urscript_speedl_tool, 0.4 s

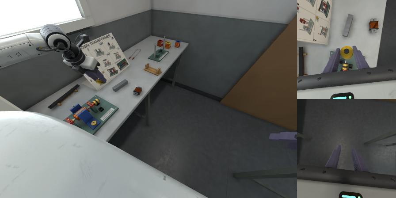R 461 352 107, 25 91 34, 82 0 -58, 38. L -275 358 444, 7 93 36, 97 2 -26, 43. Base. Head 25 50. Camera 544, 0 77 64, 100 0 0

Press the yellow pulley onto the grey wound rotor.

speedl(in_tool([0.000, 0.000, 0.000, 0.00, 0.00, 0.00]), a=5) # right
rq_move(180) # right
speedl(in_tool([-0.013, -0.007, 0.002, 0.22, -1.02, 0.29]), a=5) # left
rq_move(207) # left
set_base([0.000, 0.000, 0.000])
set_head([0.00, 0.00])
